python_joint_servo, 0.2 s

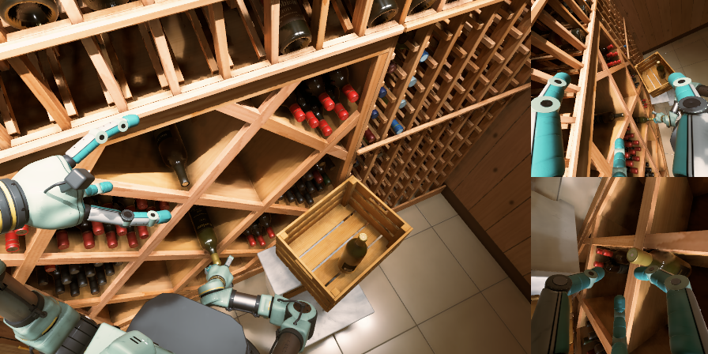R joints 49 11 -95 109 43 -104 85, 429 65 298, 58 18 -79, 50 69 52, 49, tips 0 -33 146, 28 16 146, -28 17 146. L joints 170 19 -84 66 161 -121 164, 293 48 1169, 76 -32 -57, -47 -87 -14, 142, tips 0 82 147, 71 -41 147, -71 -41 147. Torso joints 209. Camera 109 -243 1613, 48 20 -85, 36 -93 -1
right.servo_j([0.850, 0.192, -1.666, 1.897, 0.742, -1.812, 1.475])
right.gripper.move(0.049)
right.move_thumb(0.000, -0.033, 0.146)
right.move_index(0.028, 0.016, 0.146)
right.move_middle(-0.028, 0.017, 0.146)
left.servo_j([2.966, 0.331, -1.462, 1.161, 2.816, -2.110, 2.861])
left.gripper.move(0.142)
left.move_thumb(0.000, 0.082, 0.147)
left.move_index(0.071, -0.041, 0.147)
left.move_middle(-0.071, -0.041, 0.147)
torso.move(0.209)

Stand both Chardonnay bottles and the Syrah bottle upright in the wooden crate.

right.servo_j([0.802, 0.152, -1.766, 1.776, 0.538, -1.662, 1.459])
right.gripper.move(0.050)
right.move_middle(-0.029, 0.017, 0.147)
left.servo_j([2.965, 0.332, -1.462, 1.164, 2.814, -2.108, 2.862])
